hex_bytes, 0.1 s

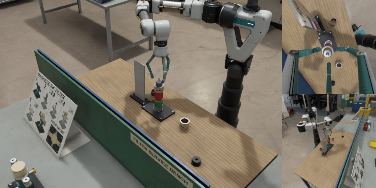R 97 912 1356, -1 100 -1, 97 0 -22, 67, tips 0 -40 199, 35 20 200, -34 20 199. Base. Camera 1968, -1 60 80, 100 1 0

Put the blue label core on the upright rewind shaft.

8E082289380C8048229D1800800800800800800800800800800800800
